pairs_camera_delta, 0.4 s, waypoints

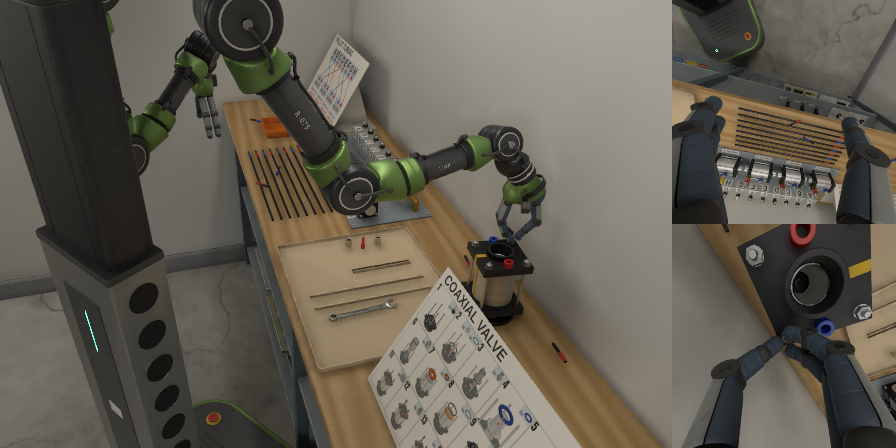R 410 22 1301, -1 83 55, -99 -7 10, 0, tips 0 -9 145, 12 8 147, -12 7 147. L -365 -286 1598, -1 83 55, -44 -50 75, 126, tips 0 75 145, 12 -74 147, -12 -74 147. Base. Camera 1780, 1 -83 -55

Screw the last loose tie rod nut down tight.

R: position x=+1 y=+7 z=-2 rotation rx=-0.5 ry=+41.3 rz=+27.5 grip=+1 thumb thumb_x=+0 thumb_y=+1 thumb_z=+0 index index_x=+0 index_y=+0 index_z=+0 middle middle_x=+0 middle_y=+0 middle_z=+0 | L: position x=+1 y=+0 z=+1 | base forward=+0 left=+0 turn_left=+0.0
